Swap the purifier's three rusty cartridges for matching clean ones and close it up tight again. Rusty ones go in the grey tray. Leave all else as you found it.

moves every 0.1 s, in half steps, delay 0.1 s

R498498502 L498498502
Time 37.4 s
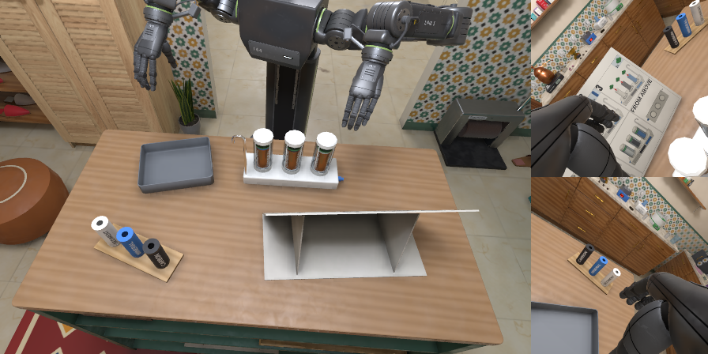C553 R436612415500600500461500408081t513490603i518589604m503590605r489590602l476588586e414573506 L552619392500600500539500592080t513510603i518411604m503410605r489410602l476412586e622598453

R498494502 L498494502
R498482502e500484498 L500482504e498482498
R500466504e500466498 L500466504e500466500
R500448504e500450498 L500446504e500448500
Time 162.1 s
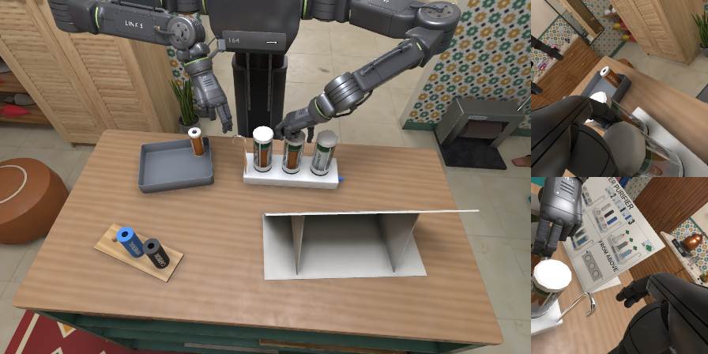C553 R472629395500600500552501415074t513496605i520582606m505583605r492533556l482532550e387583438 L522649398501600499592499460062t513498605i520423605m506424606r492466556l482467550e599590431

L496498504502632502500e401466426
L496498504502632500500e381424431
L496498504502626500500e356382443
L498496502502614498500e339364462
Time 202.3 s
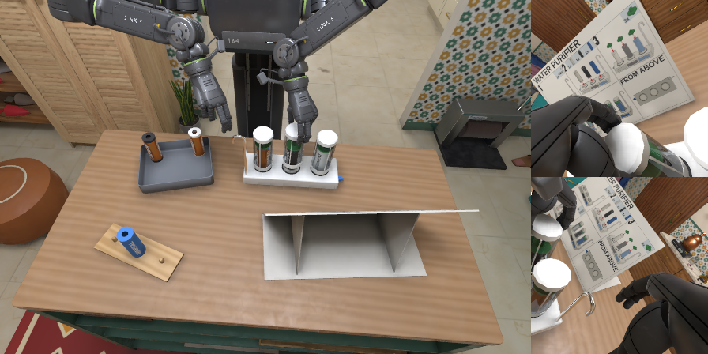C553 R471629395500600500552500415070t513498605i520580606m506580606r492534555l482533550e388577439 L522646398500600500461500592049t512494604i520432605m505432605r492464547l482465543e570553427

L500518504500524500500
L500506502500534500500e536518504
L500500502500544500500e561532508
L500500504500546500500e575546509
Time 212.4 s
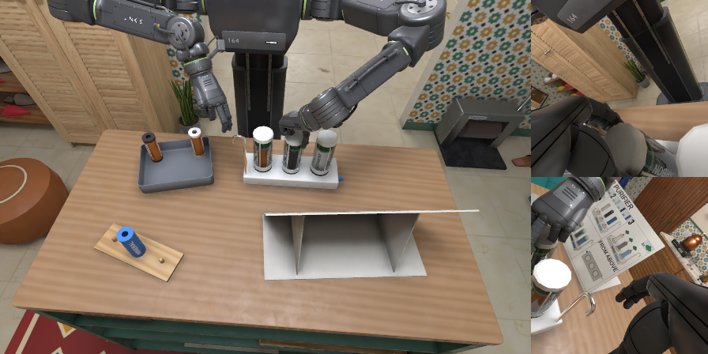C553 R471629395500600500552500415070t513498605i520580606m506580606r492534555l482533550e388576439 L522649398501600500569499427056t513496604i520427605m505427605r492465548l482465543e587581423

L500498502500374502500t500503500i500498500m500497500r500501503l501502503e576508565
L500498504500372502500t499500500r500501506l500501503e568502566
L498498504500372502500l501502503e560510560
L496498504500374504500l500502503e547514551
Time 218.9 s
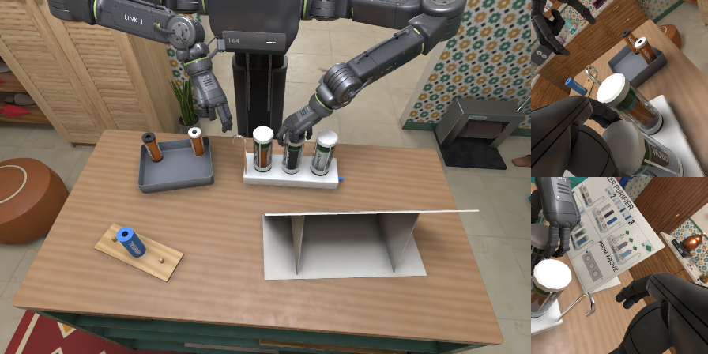C553 R472629395500600500552500415070t513498605i520580606m506580606r492534555l482533550e388576439 L522650398502600501591498541062t513498604i520424605m505423605r492466554l482468549e606585440

L498496500496374502500r500500501l500499501
L498494498494370502500e463508454
L496494498494370502500r500501501e440488434
L496496498496370500500e404452416
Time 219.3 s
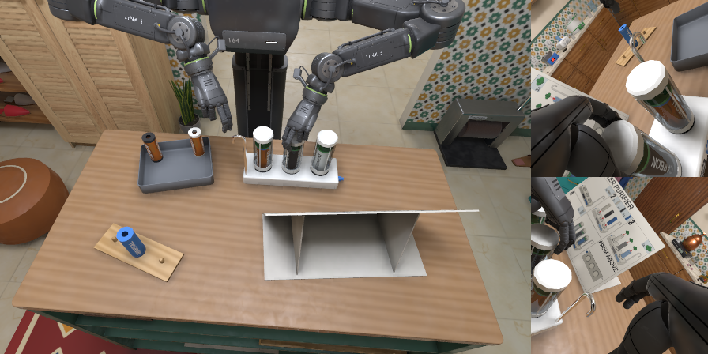C553 R472629395500600500552500415070t513498605i520580606m506580606r492534555l482533550e388576439 L522650398500600502543498590062t513498604i520424605m505423605r492466555l482467550e602587434

L496498500498370500500e370402414
L498498500498378496500e343368426
L502496500496388494500e338366448
L504494500496418494500e374402472
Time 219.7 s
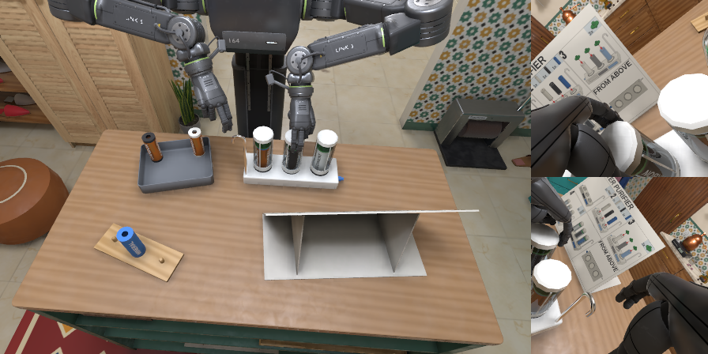C553 R472629395499600500552500415070t513498605i520580606m506580606r492534555l482533550e388576439 L521650398498600502474497596062t513498604i520424605m505423605r492466555l482467550e581571422

L506494500496452494500
hold
hold
hold
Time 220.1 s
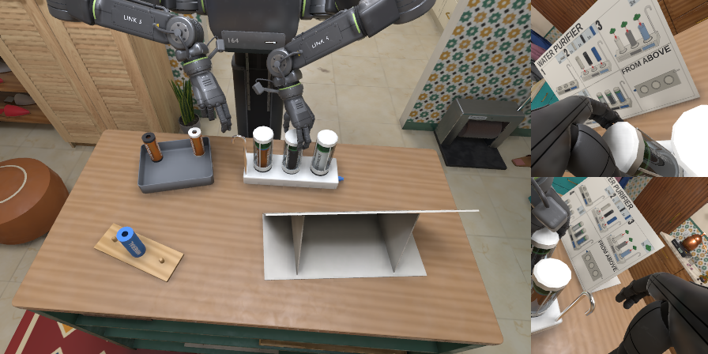C553 R471629396500600500552500415070t513498605i520580606m506580606r492534555l482533550e388576439 L521649398500600499448500585062t513498604i520424605m505423605r492466555l482467550e572564421

L500498502
L498498502500500500500t500496500i500504500m500504500
Lt500495500i500505500m500505500e494492502
Lt500495500i500505500m500505500e490488503
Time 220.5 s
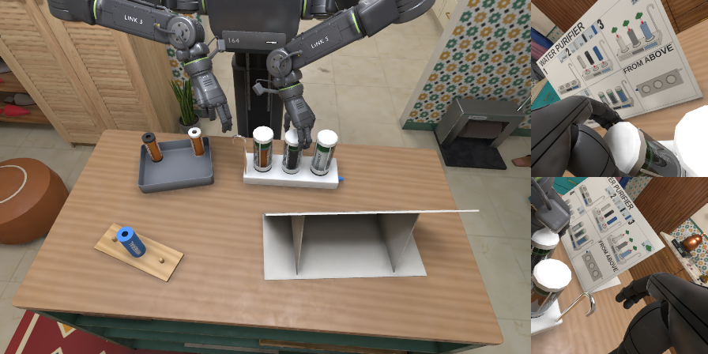C553 R471629395500600500552500415070t513498605i520580606m506580606r492534555l482533550e388576439 L521649398500600500448500585058t513496605i520425605m505425605r492466555l482467550e571563421

Lt500495500i500505500m500505500e486482505
L500498504500502500500t500496500i499500500m500499500e486480505
Lt500497500i500501500m500501500e486480505
L500498504500510500500t501485499i499507500m500507499r500500498l500500499e492482506
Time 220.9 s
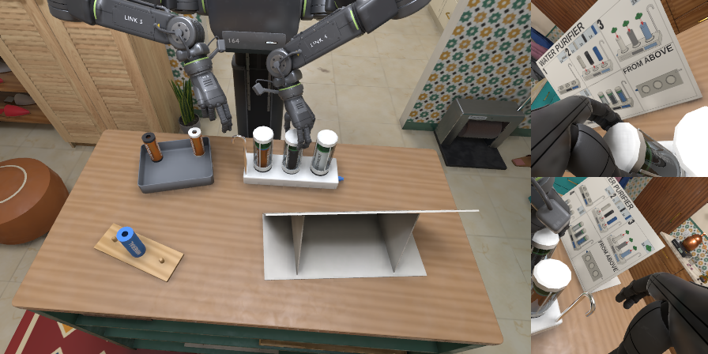C553 R471629395500600500552500415070t513498605i520580606m506580606r492534555l482533550e388576439 L521650398500600500448500585052t513493604i520428605m505427605r492466555l482467550e570561421

L500500502500532500500t501474496i499515499m500515498l500500498e515486513
L502500502500562500500t502469493i499518498m500517496r500500497l501500498
L500500502502594500500l501500498e592520534
L500500504502618500500t502468492i499518497m500518496r500500498l501499498e641558547
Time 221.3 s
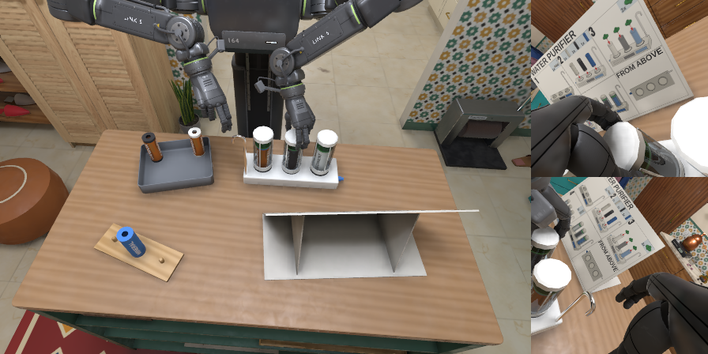C553 R471629395500600500552500415070t513498605i520580606m506580606r492534555l482533550e388576439 L521650398500600500467500594049t513491605i520430605m505429605r492467553l482467548e575559425

L500500504500632502500r500500498e662596562
L502500504498636502500i498517498r500500498l500500498e657610572
L502500504498636502500e623600570
L502500504500632502500r500500498l500500498e576568553
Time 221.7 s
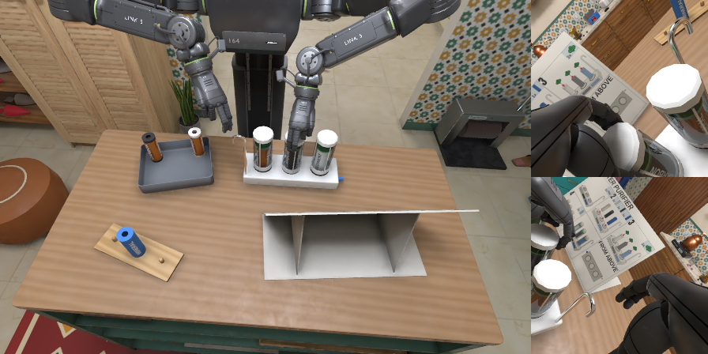C553 R472629395500600500552500415070t513498605i520580606m506580606r492534555l482533550e388576439 L521650398500600501539499592049t512491605i520430605m505429605r492467551l482466546e599574435

L500500502500624502500e540536532
L500500500500614504500e517538509
L500500498500614504500r500499498l500499498e507560492
L498500500500622504500
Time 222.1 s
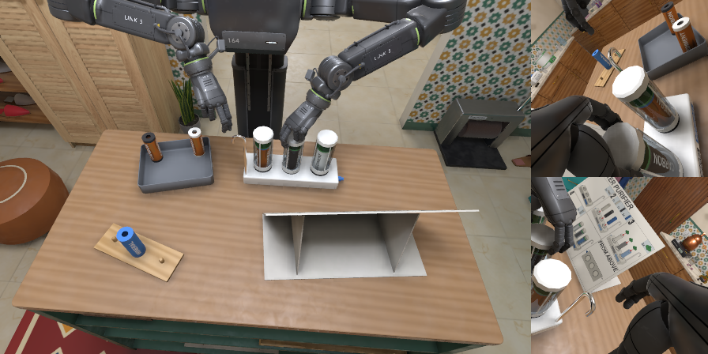C553 R471629396500600500552500415070t513498605i520580606m506580606r492534555l482533550e388576439 L522650398502600500589498545049t513491605i520429605m505429605r492467549l482466544e605582439

L498500500502632502500
L496500502502638504500
L496500502504640502500r500499499e433528428
L496500502504640502500e417510423
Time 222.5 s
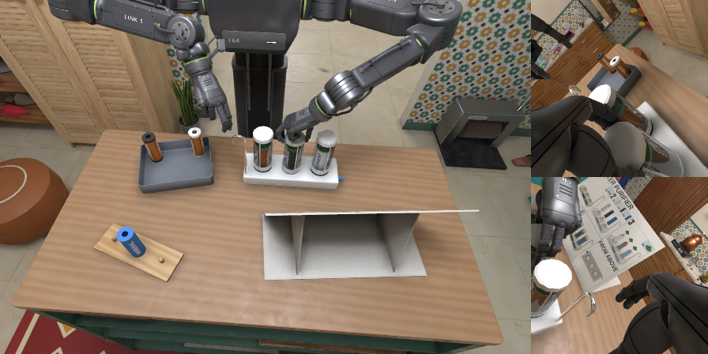C553 R471629396500600500552500415070t513498605i520580606m506580606r492534555l482533550e388576439 L522650398501600499596499474049t514491605i520429605m505429605r492466548l482465543e599590431

L496498504504634500500e405486424
L494498504502622500500e402460434
L496498504502594500500t499468492m500517497r499499500e413446451
L496498504502556498500
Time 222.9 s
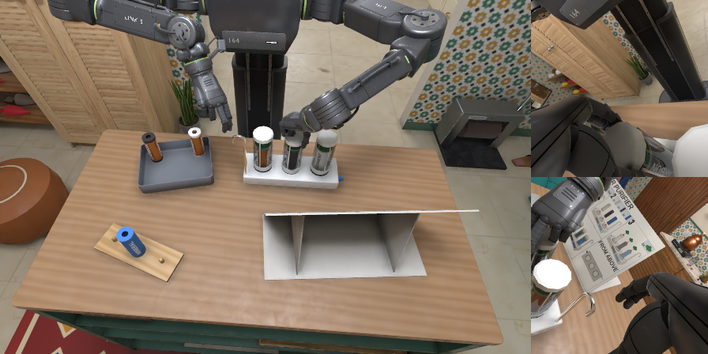C553 R472629395499600500552500415070t513498605i520580606m506580606r492534555l482533550e388576439 L522650398500600499554500416049t515491605i520430605m505429605r492465547l482465543e585586421

L498498504502526498500
hold
hold
hold
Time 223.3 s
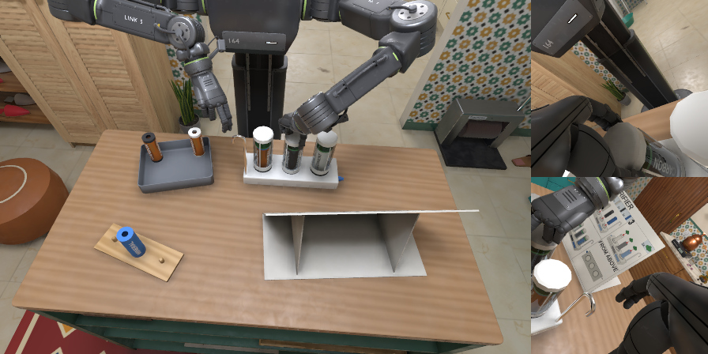C553 R472629395500600500552500415070t513498605i520580606m506580606r492534555l482533550e388576439 L522650398500600500538500408049t514491605i520430605m505429605r491464547l482465543e582583419

L496498504500496498500t499475495i499512498m500512497
L496498504500492500500t499491500i500504500m500504500
L496498504500480500500t500501500i500499500m500499500
L496498502500466500500i500498500e517494511
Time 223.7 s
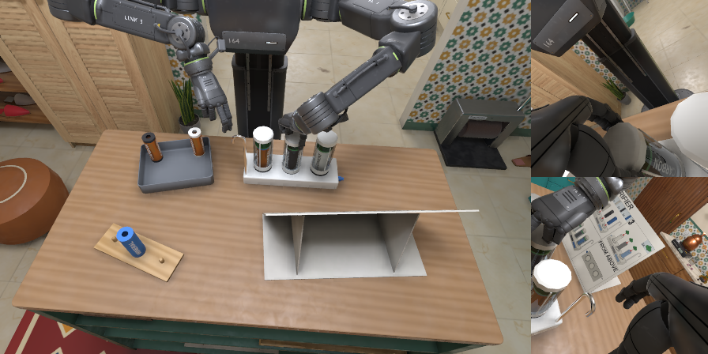C553 R472629395500600500552500415070t513498605i520580606m506580606r492534555l482533550e388576439 L522650398500600500542500409051t513493605i521430605m506429606r491464547l482465543e583583420

L496498502502442500500t501501500i499498500m500498500
L498498502502418500500t500501500i499497500m500497500
L500500504500396500500t501505500i499494500m500494500r500501501l500500501e571506550
L502498504500382500500t500506500r500502503l501502502
